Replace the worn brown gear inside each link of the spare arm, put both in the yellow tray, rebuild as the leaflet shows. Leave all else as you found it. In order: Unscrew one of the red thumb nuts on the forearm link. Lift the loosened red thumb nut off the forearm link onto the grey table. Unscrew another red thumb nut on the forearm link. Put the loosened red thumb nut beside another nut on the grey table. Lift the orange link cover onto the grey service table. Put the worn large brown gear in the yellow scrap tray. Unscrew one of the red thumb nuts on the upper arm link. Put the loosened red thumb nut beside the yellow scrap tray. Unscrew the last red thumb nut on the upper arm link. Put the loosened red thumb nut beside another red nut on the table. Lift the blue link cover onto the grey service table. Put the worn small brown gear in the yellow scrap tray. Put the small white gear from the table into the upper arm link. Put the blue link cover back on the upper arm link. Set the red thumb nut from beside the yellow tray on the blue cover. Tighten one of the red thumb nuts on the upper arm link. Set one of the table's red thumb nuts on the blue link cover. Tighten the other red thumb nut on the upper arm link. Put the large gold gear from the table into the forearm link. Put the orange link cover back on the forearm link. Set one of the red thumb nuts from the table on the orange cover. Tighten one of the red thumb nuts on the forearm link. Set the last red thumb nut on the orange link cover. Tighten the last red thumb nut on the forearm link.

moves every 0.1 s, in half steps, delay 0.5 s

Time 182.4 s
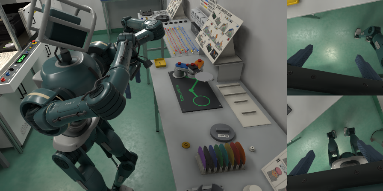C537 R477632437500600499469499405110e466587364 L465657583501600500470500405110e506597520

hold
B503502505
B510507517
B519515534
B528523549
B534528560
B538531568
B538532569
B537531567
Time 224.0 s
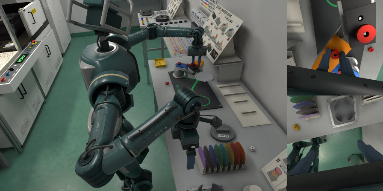C537 R521647363500600500508500400110e457618333 L568672550500600500401500513023e500622583

L499500499500496500500
L500500500500508500500
L500500500500546500500
L500500500500586500500
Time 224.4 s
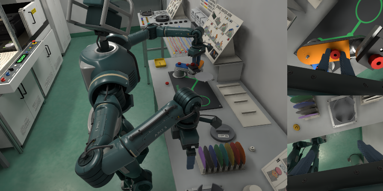C537 R521647363500600500508500400110e457618333 L568672551500600500426500433029e500622583

L500500500499606499500
L500500500499610499500
L500500500501612499500
L500500500501612499500
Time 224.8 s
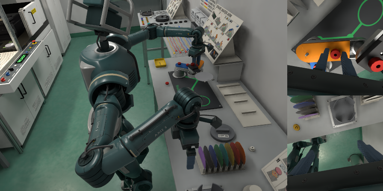C537 R521647363500600500508500400110e457618333 L568672551500600500424500434031e500622583

L500500500499610499500e499494501
Re501506499 L500500500499610499500
L500500500501612499500
L500500500501610499500e499492501
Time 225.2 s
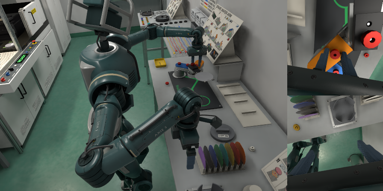C537 R521647363500600500508500400110e457618333 L568672550500600500400500506031e500622583

L500498500499610499500
L500500500499612499500
L500500500499612499500
L501500499501610499500
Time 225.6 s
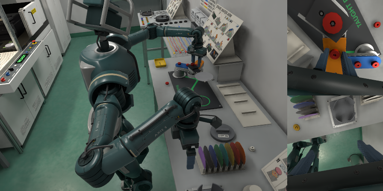C537 R521647363500600500508500400110e457618333 L568672551500600500436500577031e500622583

L500500500501612499500
L500500500500612500500
L500500500499612499500
L500500500499610499500
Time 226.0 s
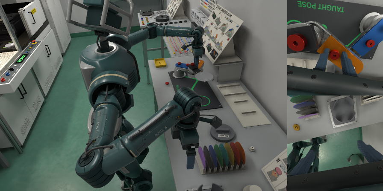C537 R521646363500600500508500400110e457618333 L568672550500600500512500599031e500621583

L500500500500612500500
L500500500500610500500
L500500500499610499500
L499500501500612497500
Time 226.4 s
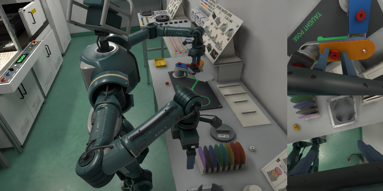C537 R521647363500600500508500400110e457618333 L568672551500600500580500559031e500621583

L500500500501612499500e500494500
L500500500500612500500
L501500499500610500500
L500502500499612499500
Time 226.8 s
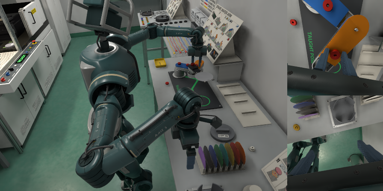C537 R521647363500600500508500400110e457618333 L568672550500600500600500492031e500622583

L500500500499612499500
L500500500500604500500
L500500500501564499500
L500500500501524499500
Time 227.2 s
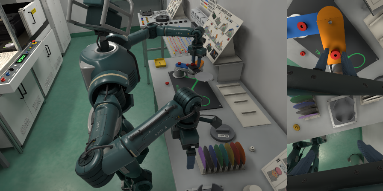C537 R521646363500600500508500400110e457618333 L568672550500600500562500422031e500621583

L500500500500504500500
L500500500
L500500500500500500479
hold
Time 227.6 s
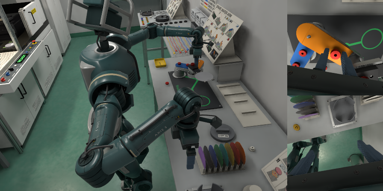C537 R521647363500600500508500400110e457618333 L568672550499600500481500402031e500621583

hold
hold
L500500500500492500500
L500500500500454500500
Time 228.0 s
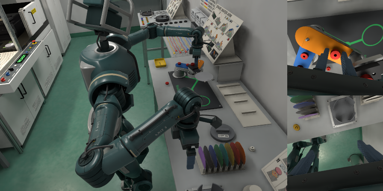C537 R521647363500600500508500400110e457618333 L568672550500600500476500403031e500621583

L500500500500412500500
L499500501500392503500e499494501
L500500503500388503500
L500500503500390503500
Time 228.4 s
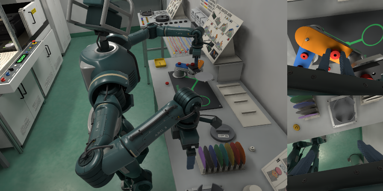C537 R521647363500600500508500400110e457618333 L568672550500600500476500403024e500621583

L500500503501388501500
L500500503501388501500
L500500503501388501500
L500500503501388501500
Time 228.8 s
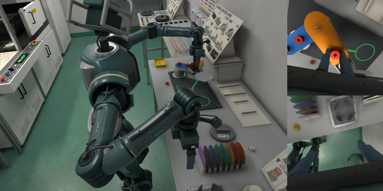C537 R521647363500600500508500400110e457618333 L568672550500600500538500407024e500621583

L500500503500388503500
L499500501500388503500
L499500501500388503500
L499500501500390503500e500494500
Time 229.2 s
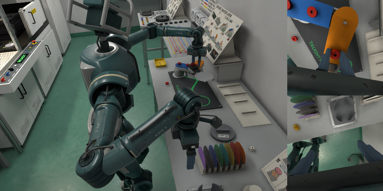C537 R521647363500600500508500400110e457618333 L568672550500600500593500464023e500621583

L499500501500390503500
L499500501500388503500
L499500501500390503500
L499500501500390503500
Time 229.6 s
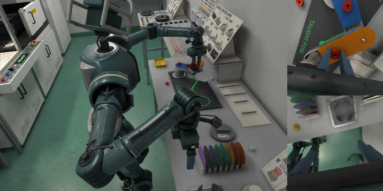C537 R521647363500600500508500400110e457618333 L568672550500600500589500545023e500622583

L499500501499388501500
L499500501499388501500
L499500501499388501500
L499500501499388501500
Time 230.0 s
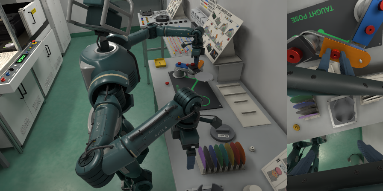C537 R521647363500600500508500400110e457618333 L568672550500600500538500592023e500621583

L499500501499390501500e499498501
Re501504499 L499500501500388503500
L499500501500388503500
L499500501500390503500
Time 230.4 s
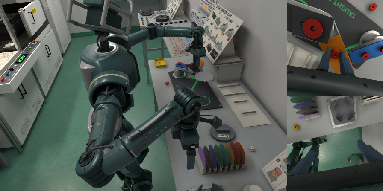C537 R521647363500600500508500400110e457618333 L568672550500600500459500591023e500622583

L499500501500388503500e500496500
L499500501500388503500
L499500501500396503510
L500500500500436503508
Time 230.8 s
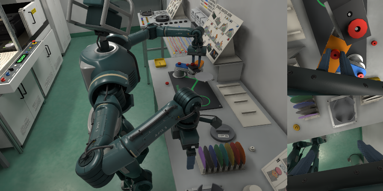C537 R521647363500600500508500400110e457618333 L568672550500600500403500522023e500622583

L500500500499476501500
hold
L500500500500508500500
L500500500500546500500
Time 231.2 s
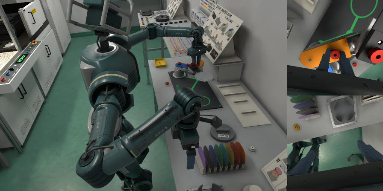C537 R521647363500600500508500400110e457618333 L568672550501600500417501445023e500622583

L500500500500586500500
L500500500500606500500
L501500499501612499500
L500500500500612497500
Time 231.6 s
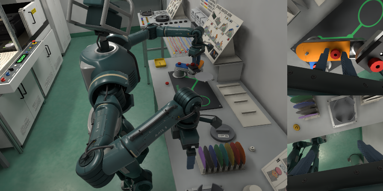C537 R521647363500600500508500400110e457618333 L568672551500600500429500430031e500622583

L500500500499610499500e497490503
L500500500500610500500
L501498499501612499500
L500500500499612499500
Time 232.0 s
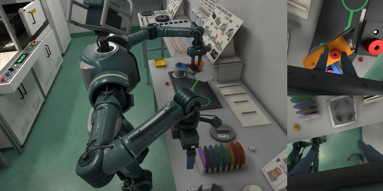C537 R521647363500600500508500400110e457618333 L568672551499600500403499474031e500622583

L499500501499612499500
L500500500499610499500
L501500499501610499500
L500500500501610499500
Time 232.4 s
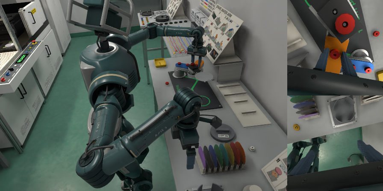C537 R521647363500600500508500400110e457619333 L568672550500600500421499561031e500621583

L500500500499612499500
L499500501499610499500
L500500500500612500500
L500500500501610499500
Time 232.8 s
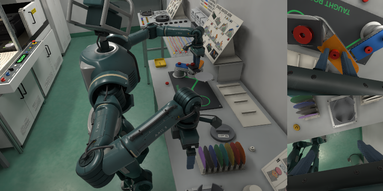C537 R521646363500600500508500400110e457619333 L568672550500600500490500600031e500621583

L501500499499612499500
L500500500499612499500e499496501
L500500500500612500500
L500500500501612499500
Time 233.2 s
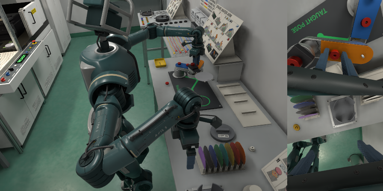C537 R521647363500600500508500400110e457619333 L568672551500600500566500575031e500622583

L500500500499610499500
L500500500499610499500
L500500500500610500500
L500500500501612499500
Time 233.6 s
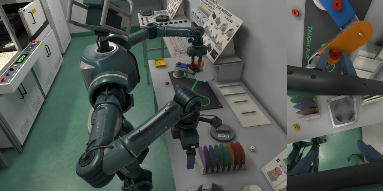C537 R521646363500600500508500400110e457619333 L568672550500600500600500503031e500621583

L500500500500610497500e497494503
L500500500499610499500
L500500500500604500500
L500500500500568500500
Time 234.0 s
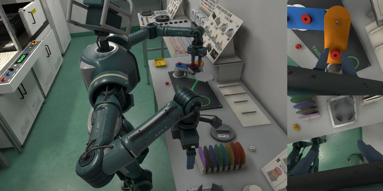C537 R521647363500600500508500400110e457618333 L568672550500600500570500429031e500621583

hold
L500500500
hold
L500500500500500500479
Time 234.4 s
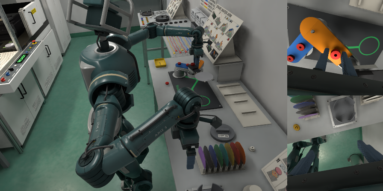C537 R521646363500600500508500400110e457618333 L568672550500600500497500400031e500621583

hold
hold
hold
L500500500500492500500
L500500500500454500500
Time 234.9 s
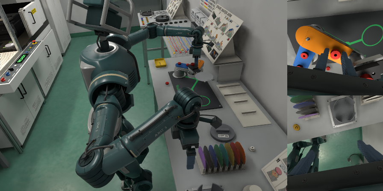C537 R521647363500600500508500400110e457618333 L568672550500600500477500403031e500621583

L501500501501414501500
L501500501501392501500
L501500501501388501500
L500500503501388501500
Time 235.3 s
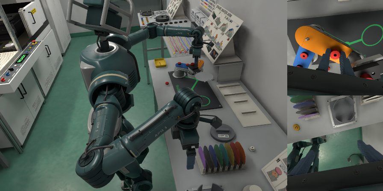C537 R521647363500600500508500400110e457618333 L568672550500600500477499403024e500621583

L500500503501390501500e499494501
L500500503501388501500
L500500503500388503500
L500500503500390503500
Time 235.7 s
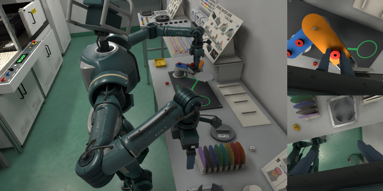C537 R521647363500600500508500400110e457618333 L568672550500600500529500404024e500621583

L500500503500388503500
L500500503501388501500
L499500501500388503500
L499500501500390503500
